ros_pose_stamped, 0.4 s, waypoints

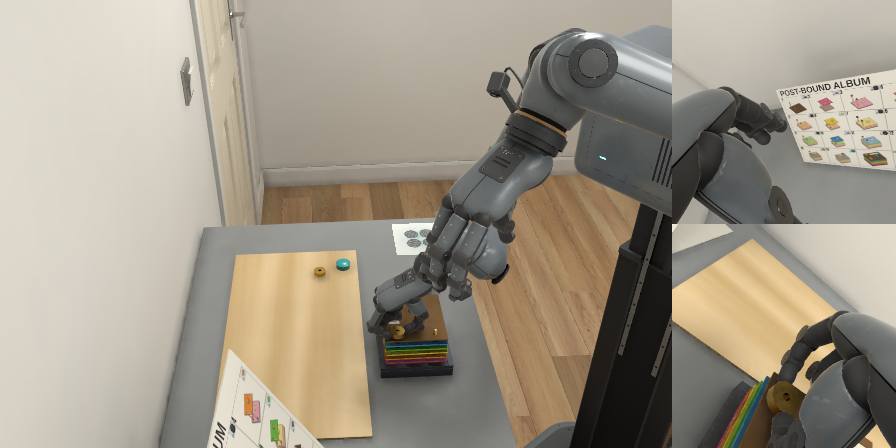R 451 -223 937, 0 1 -100, 82 -57 0, 12, tips 15 26 108, 25 64 109, 6 45 63, -14 42 56. L 604 60 1367, 0 0 -100, -100 0 0, 96, tips 17 13 122, 29 -106 123, 6 -107 125, -18 -107 121. Base. Camera 1103 476 1858, -49 -66 -58, -79 61 -3
right_pose: {position: {x: 0.4513, y: -0.2235, z: 0.9367}, orientation: {x: -0.887, y: -0.462, z: -0.004, w: 0.004}}
right_gripper: {position: 0.0121}
right_thumb: {thumb_x: 0.0151, thumb_y: 0.0257, thumb_z: 0.1080}
right_index: {index_x: 0.0255, index_y: 0.0638, index_z: 0.1093}
right_middle: {middle_x: 0.0056, middle_y: 0.0447, middle_z: 0.0635}
right_ring: {ring_x: -0.0135, ring_y: 0.0423, ring_z: 0.0563}
left_pose: {position: {x: 0.6035, y: 0.0601, z: 1.3669}, orientation: {x: 0.707, y: -0.707, z: 0.000, w: 0.000}}
left_gripper: {position: 0.0960}
left_thumb: {thumb_x: 0.0169, thumb_y: 0.0126, thumb_z: 0.1220}
left_index: {index_x: 0.0291, index_y: -0.1060, index_z: 0.1235}
left_middle: {middle_x: 0.0056, middle_y: -0.1069, middle_z: 0.1246}
left_ring: {ring_x: -0.0180, ring_y: -0.1070, ring_z: 0.1210}
base: {forward: 0.0000, left: 0.0000, turn_left: 0.000}

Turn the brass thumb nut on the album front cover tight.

right_pose: {position: {x: 0.4546, y: -0.2224, z: 0.9362}, orientation: {x: -0.591, y: -0.806, z: -0.003, w: 0.008}}
right_gripper: {position: 0.0167}
right_thumb: {thumb_x: 0.0164, thumb_y: 0.0226, thumb_z: 0.1075}
right_index: {index_x: 0.0255, index_y: 0.0688, index_z: 0.1093}
right_middle: {middle_x: 0.0056, middle_y: 0.0434, middle_z: 0.0731}
right_ring: {ring_x: -0.0135, ring_y: 0.0420, ring_z: 0.0629}
left_pose: {position: {x: 0.6037, y: 0.0596, z: 1.3669}, orientation: {x: 0.707, y: -0.707, z: 0.000, w: 0.000}}
base: {forward: -0.0001, left: -0.0001, turn_left: 0.000}
